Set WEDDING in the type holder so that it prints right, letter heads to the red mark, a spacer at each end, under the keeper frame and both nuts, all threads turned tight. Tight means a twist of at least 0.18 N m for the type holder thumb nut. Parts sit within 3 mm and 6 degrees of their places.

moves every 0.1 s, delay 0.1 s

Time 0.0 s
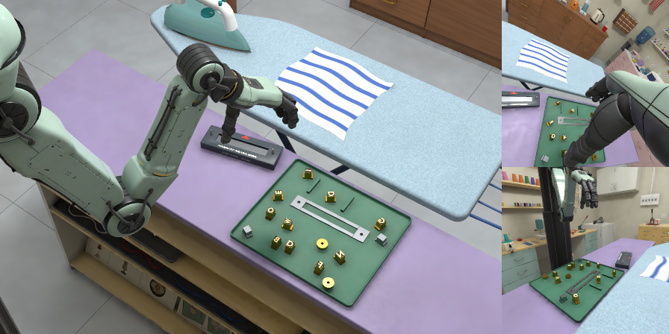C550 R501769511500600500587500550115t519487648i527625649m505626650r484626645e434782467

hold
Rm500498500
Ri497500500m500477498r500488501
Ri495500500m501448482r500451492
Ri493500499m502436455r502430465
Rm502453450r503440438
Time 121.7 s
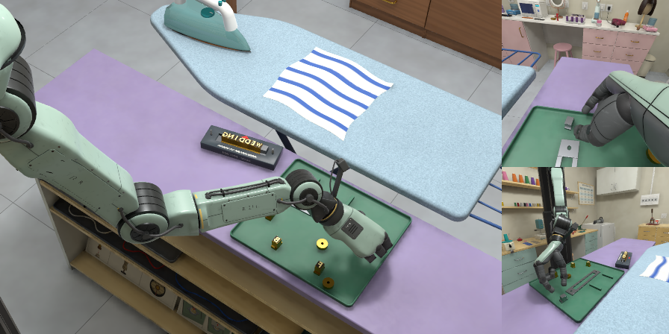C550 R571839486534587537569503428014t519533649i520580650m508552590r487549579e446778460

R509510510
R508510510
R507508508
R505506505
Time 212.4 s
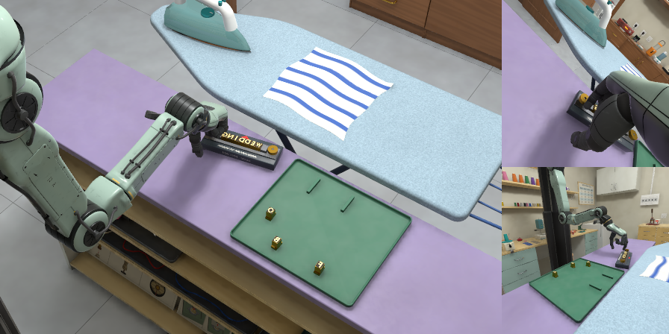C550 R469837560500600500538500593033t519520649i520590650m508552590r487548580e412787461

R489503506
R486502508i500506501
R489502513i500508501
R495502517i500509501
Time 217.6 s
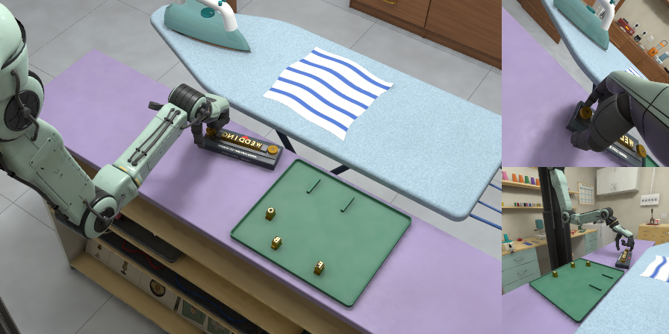C550 R471838569500600500538500593037t520520649i519599650m508552590r487548580e416786468

R505486499
R496487488i500497500
R488493476
R490503476i500499500
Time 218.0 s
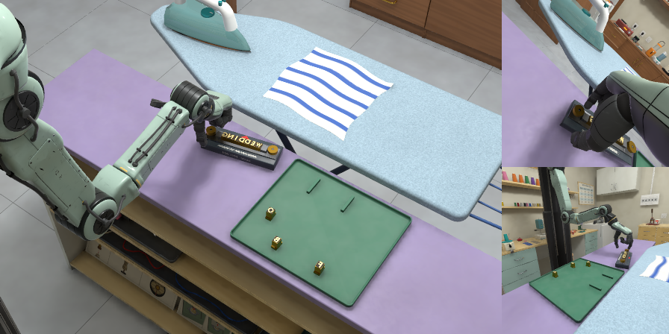C550 R470833564500600501538500592034t519520649i519593650m508552590r487548580e413787464

R497511485
R500513496
R499511504
R493507506
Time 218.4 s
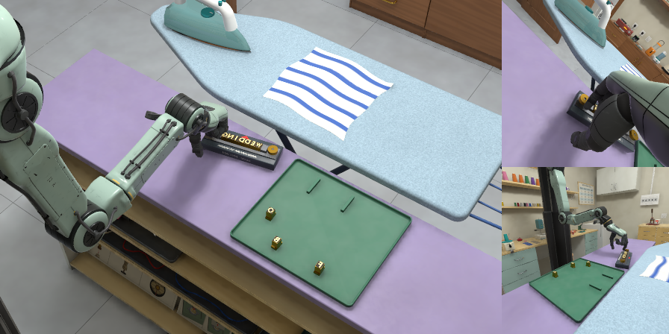C550 R469836561500600501538499592032t519520649i519588650m508552590r487548580e412787461

R487506506
R486506510i500507501
R491504514i500508501
R498502516i500510501
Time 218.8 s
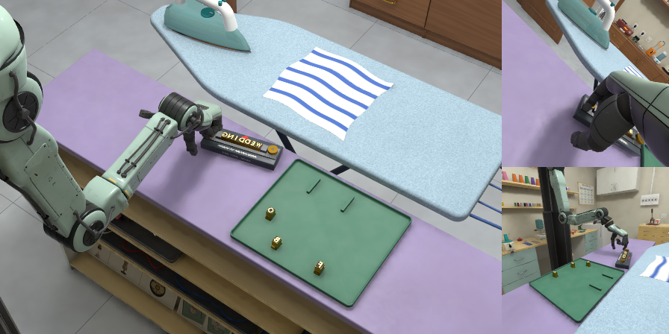C550 R464838564500600501538500592031t519520649i520586650m508552590r487548580e411787462

R505500516i499512501
R511499513i499512500
R515500509
R516500502i499504499
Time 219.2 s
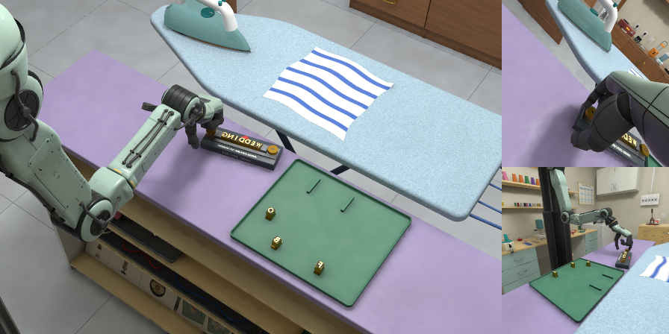C550 R468838570500600500538500593037t519520649i520598650m508552590r487548580e414786467

R514498497i499497500
R510491498i500494500
R504487499
R495488488
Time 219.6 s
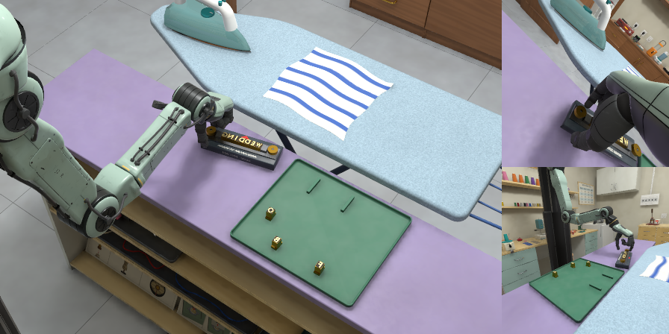C550 R472835569500600501538500593035t520519649i520594650m508552590r487548580e416786469

R488493476
R491503477i500499500
R497510485
R501509493
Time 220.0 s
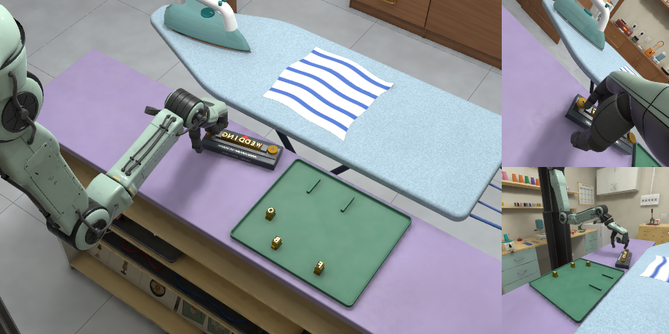C550 R469835560500600501538499593034t519520649i520593650m508552590r487548580e412788461

hold
R500501500
hold
hold
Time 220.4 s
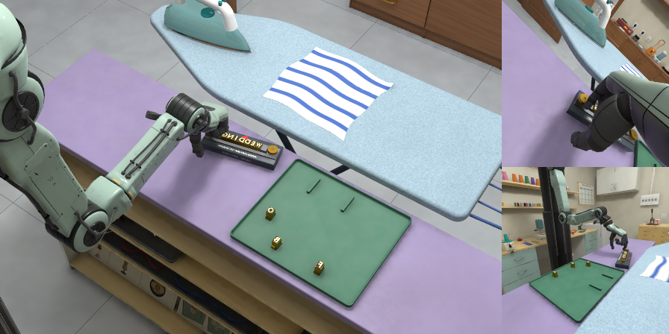C550 R469836560500600500538500593034t519520649i520593650m508552590r487548580e411788461

hold
R500504503
R499507506
R493506506
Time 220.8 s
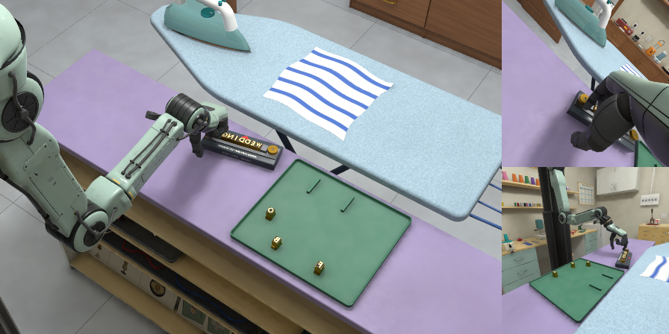C550 R469837561500600501538499592032t519520649i519588649m508552590r487548580e412787461

R487505506499499500500i500505501
R487505510i500507501
R492503514i500507501
R498501516i500510501
